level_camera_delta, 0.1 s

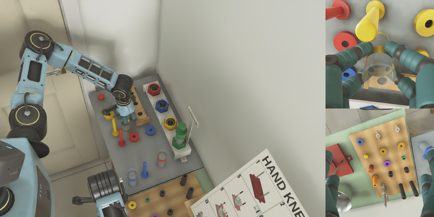R -98 1026 270, 0 100 0, -8 0 100, 112, tips 19 -66 131, 19 66 131, -19 66 131, -19 -66 131. L -90 1233 698, 0 100 0, -54 0 84, 13, tips 19 13 131, 19 -16 131, -19 -16 131, -19 15 131. Base. Camera 1308, 4 85 52, 100 -5 0

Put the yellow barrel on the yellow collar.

R500500500i500500500m500500500 L503483500500500500487t500490496i500513495m500516494r500487494 B500500500
